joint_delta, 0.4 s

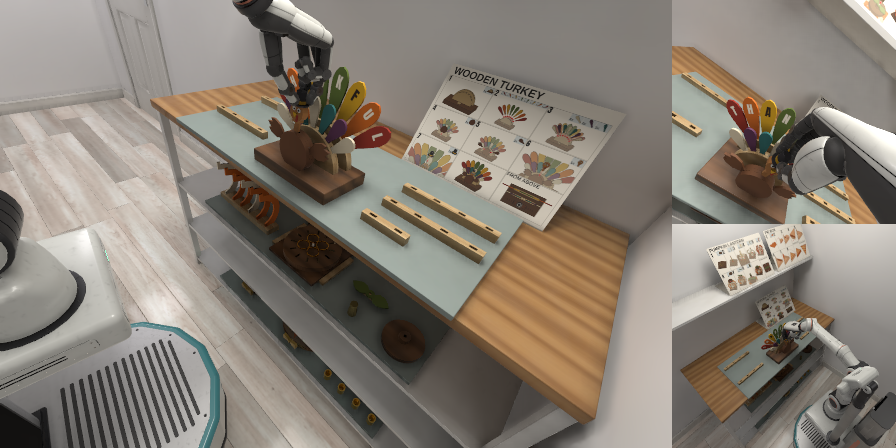R joints 8 -11 106 7 49 -40, 606 -3 1078, 16 4 -99, 97 16 16, 12, tips 18 62 173, 31 98 181, 4 93 178, -14 57 94, -30 56 85. Torso joints 364. Base. Camera 245 -550 1297, 54 54 -65, 78 -62 12

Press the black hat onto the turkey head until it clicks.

R499497499495504503488t501504499i499491498m500497500r500500500l500500500 B500500500
